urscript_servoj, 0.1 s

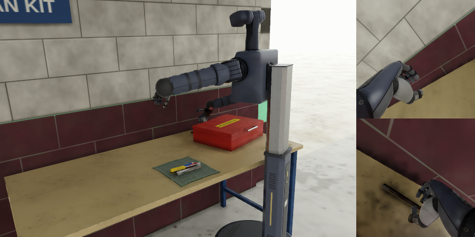R joints 31 39 -49 71 17 -53 65, 596 -362 36, -1 0 -100, 89 -46 -1, 14, tips 17 26 106, 17 68 108, 6 44 74, -10 40 66, -22 39 60. L joints 75 54 -90 118 21 -51 72, 582 142 323, 37 -12 -92, -88 27 -39, 30, tips 15 -24 124, 21 -70 125, 4 -70 126, -13 -69 122, -27 -72 109. Torso joints 871. Base. Camera -571 1520 697, 58 -77 -25, -81 -59 -4
servoj([0.5449, 0.6830, -0.8582, 1.2438, 0.2930, -0.9304, 1.1327]) # right
rq_move(217) # right
set_thumb([0.017, 0.026, 0.106]) # right
set_index([0.017, 0.068, 0.108]) # right
set_middle([0.006, 0.044, 0.074]) # right
set_ring([-0.010, 0.040, 0.066]) # right
set_little([-0.022, 0.039, 0.060]) # right
servoj([1.3150, 0.9350, -1.5636, 2.0627, 0.3697, -0.8930, 1.2540]) # left
rq_move(175) # left
set_thumb([0.015, -0.024, 0.124]) # left
set_index([0.021, -0.070, 0.125]) # left
set_middle([0.004, -0.070, 0.126]) # left
set_ring([-0.013, -0.069, 0.122]) # left
set_little([-0.027, -0.072, 0.109]) # left
set_torso([0.871])
set_base([0.000, 0.000, 0.0000])

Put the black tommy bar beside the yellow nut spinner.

servoj([0.5459, 0.6692, -0.8616, 1.2181, 0.2752, -0.9162, 1.1360]) # right
set_thumb([0.017, 0.026, 0.107]) # right
set_middle([0.006, 0.043, 0.074]) # right
set_little([-0.021, 0.039, 0.060]) # right
rq_move(174) # left
set_base([0.000, 0.000, -0.0003])
